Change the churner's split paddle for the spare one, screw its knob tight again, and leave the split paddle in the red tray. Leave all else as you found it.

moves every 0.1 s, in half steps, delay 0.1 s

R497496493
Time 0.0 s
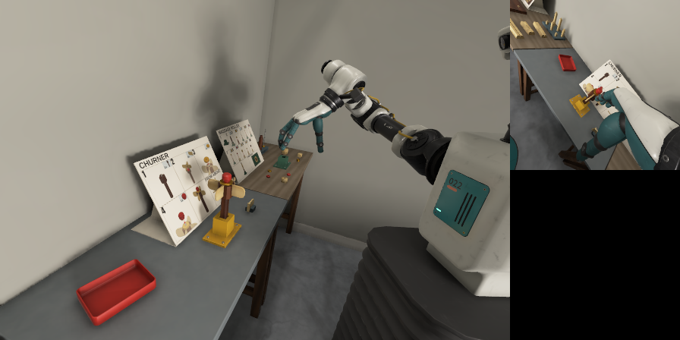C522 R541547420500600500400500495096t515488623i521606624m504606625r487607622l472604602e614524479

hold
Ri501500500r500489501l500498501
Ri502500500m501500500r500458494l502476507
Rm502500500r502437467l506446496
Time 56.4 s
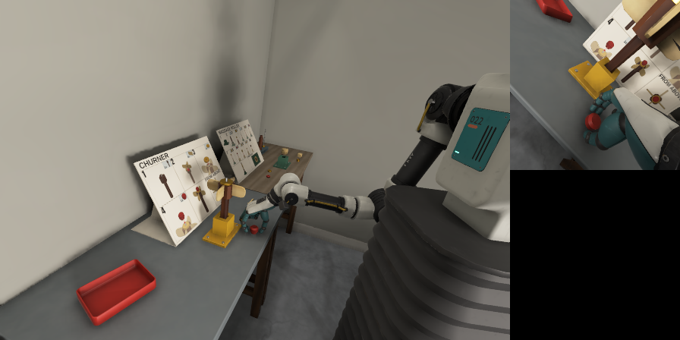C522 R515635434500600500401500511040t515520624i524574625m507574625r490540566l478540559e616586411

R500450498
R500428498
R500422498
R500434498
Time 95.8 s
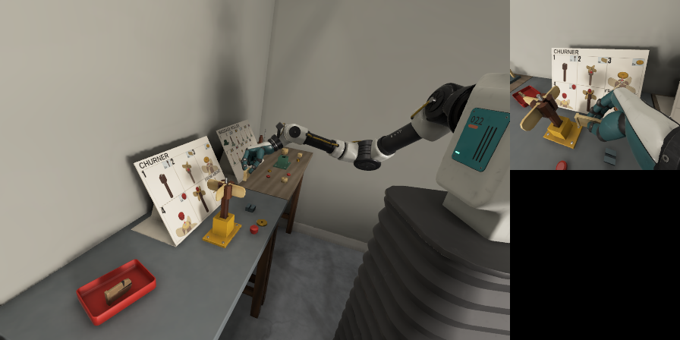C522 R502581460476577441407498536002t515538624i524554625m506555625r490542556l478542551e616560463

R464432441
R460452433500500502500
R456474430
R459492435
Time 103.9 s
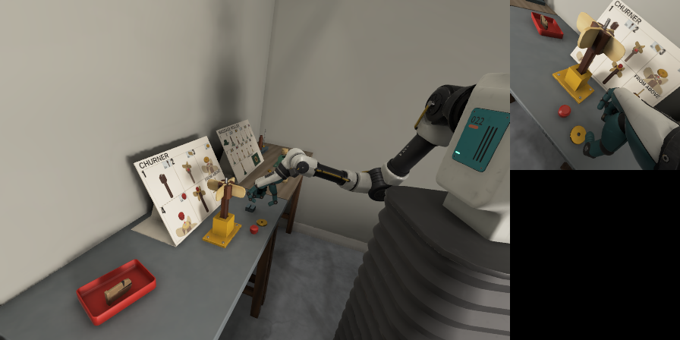C522 R522622449499600493400499502031t516515611i516577607m506544574r490540566l479539559e624581435

R509566496511494498500t500503498i500497499m500500498r500500499l500500499
R504544499t500500499i500500501m499500500r500501500l500499500
R500520500502500500500t501502496i500502500m500500501l500500501
Rm500500501r500500501l500500501
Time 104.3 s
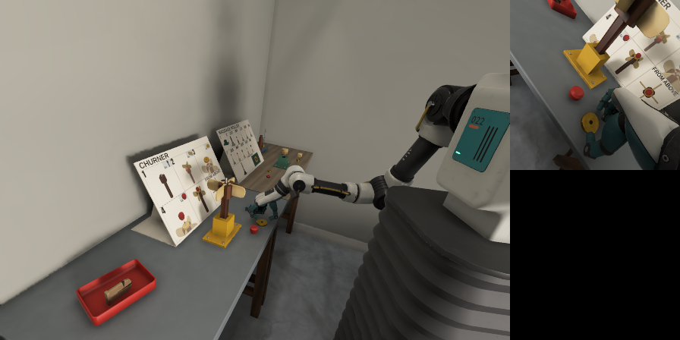C522 R524636450500600500400500498030t515515610i516576608m506544574r490540566l479539559e624583430

Rt500501498i500501500
hold
R500500498
R500512500
R500520502
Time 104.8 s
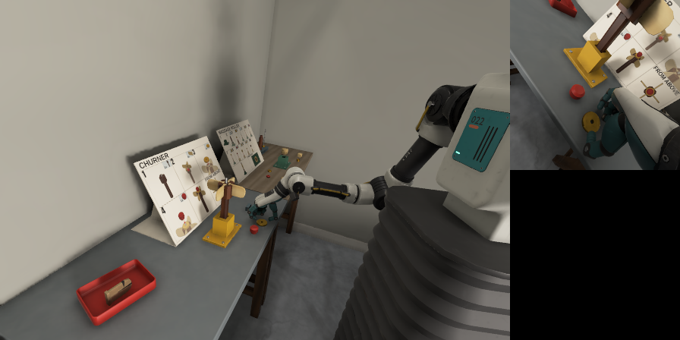C522 R524636450500600500400500498030t516516607i516578608m506544574r490540566l479539560e624583430

R500524502
R500518500
hold
hold
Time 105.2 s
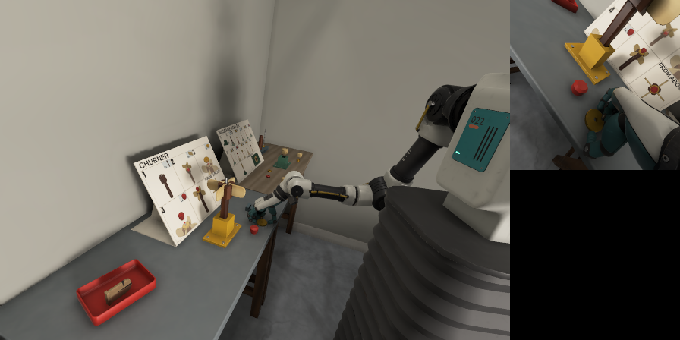C522 R523640450500600500400500498029t516516607i516578608m506544574r490540566l479539560e623583429

hold
Rt502511499i501489500
Rt502513499i501488500
Rt501510500i501488500
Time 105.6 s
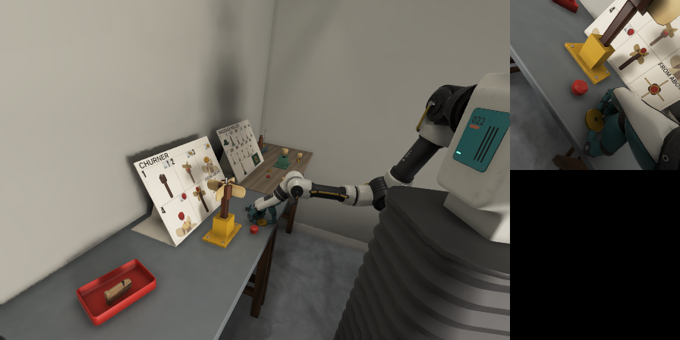C522 R523640450499600500400499498023t516520607i516573608m506544574r490540566l479539560e623583429

Rt500502499i500497499m500500499r500500499l500500499
Rt500507497i501494496m500500497r500500497l500500497
Rt501511496i502490495l501500497
R503500497m500500497r500500497
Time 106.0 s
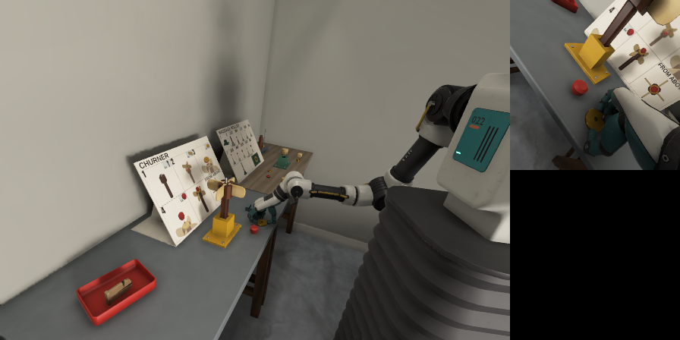C522 R523640450500600500400500498023t516520606i517573607m506544572r490540564l479539557e623583429

R503494497m500500497r500500497l501501497
R500486498m500500497r500500497
R500480498t501511497m500500497r500500497l500500498
R500474498m500500497r500500497l500500498
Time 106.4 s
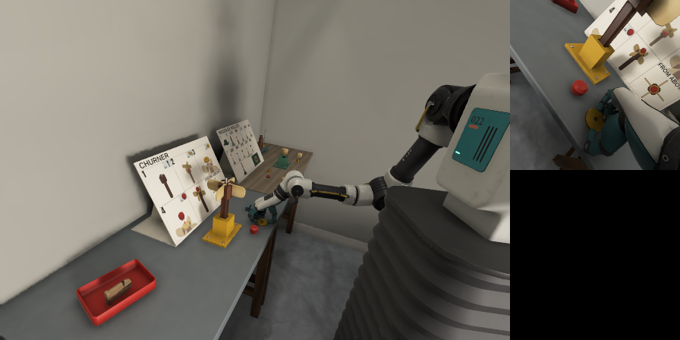C522 R523639450500600500400500498023t516520607i517573607m506544568r490540560l479540554e624583430

R500472498
R500470498m500500497r500501498l500501498
R500472498
R500476498
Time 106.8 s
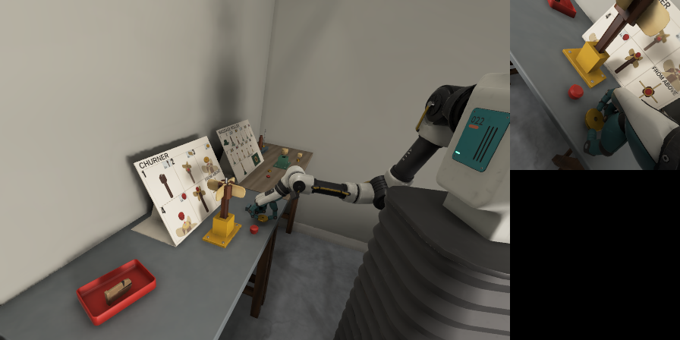C522 R524633450500600500400500498023t516520607i517573607m506544565r490541558l479541552e625583431

Rm500501498r499501499l500501499
hold
hold
R498496498r500501499
R498494498
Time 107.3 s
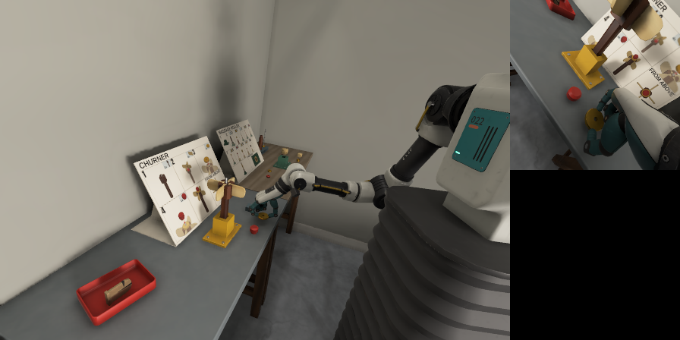C522 R524632450500600500400500498024t516520607i517573607m506545563r490542557l478542551e625582432

R495478497500498500500
R489456493500494500500
R480428487500492500500
R475406484500488500500
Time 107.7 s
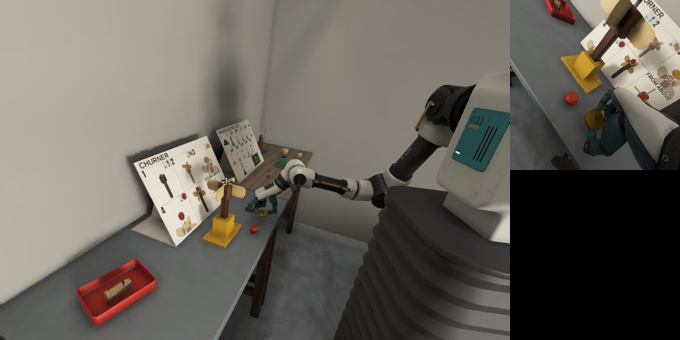C522 R521624449500600500400500494024t516520607i517573607m506545563r490542556l478542551e623582434

R471394483500486500500
R469392483500486500500
R470388481498484500500
R470386481498484500500
